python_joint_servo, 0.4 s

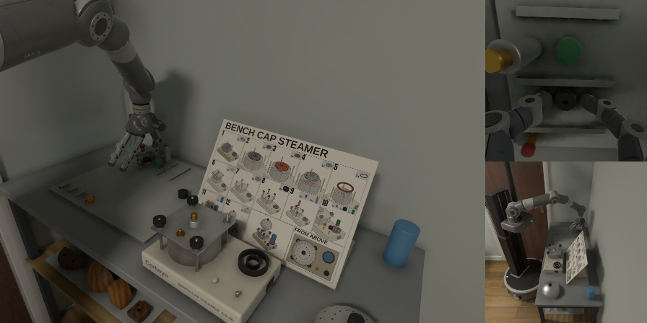R joints -33 70 26 62 -47 63 -161, 547 504 833, 0 0 -100, -91 -43 0, 36, tips 0 -30 176, 30 124 157, 0 29 178, -30 125 157. Torso joints 833. Base. Camera 282 -511 1342, 51 73 -45, 84 -54 7
arm.servo_j([-0.574, 1.227, 0.445, 1.086, -0.826, 1.092, -2.807])
arm.gripper.move(0.036)
arm.move_thumb(0.000, -0.030, 0.176)
arm.move_index(0.030, 0.124, 0.157)
arm.move_middle(0.000, 0.029, 0.178)
arm.move_ring(-0.030, 0.125, 0.157)
torso.move(0.833)
base.move(0.000, 0.000, 0.000)

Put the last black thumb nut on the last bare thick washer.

arm.servo_j([-0.574, 1.226, 0.445, 1.086, -0.826, 1.093, -2.807])
arm.gripper.move(0.011)
arm.move_thumb(0.000, -0.022, 0.176)
arm.move_middle(0.000, 0.020, 0.178)
arm.move_ring(-0.030, 0.124, 0.157)
